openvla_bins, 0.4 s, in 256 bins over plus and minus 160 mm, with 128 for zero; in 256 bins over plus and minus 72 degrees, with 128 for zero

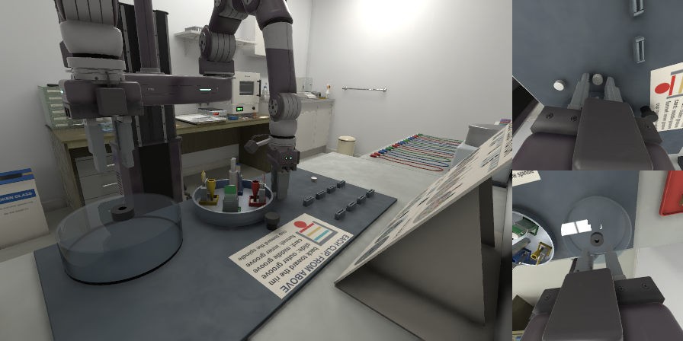R -230 -15 401, -3 94 34, -70 22 -68, 28. L 62 55 676, -3 94 34, 27 34 -90, 31. Base. Camera 1129, 3 -94 -34

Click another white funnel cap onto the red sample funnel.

128 128 128 128 128 128 77 128 129 128 128 129 128 28 128 128 128
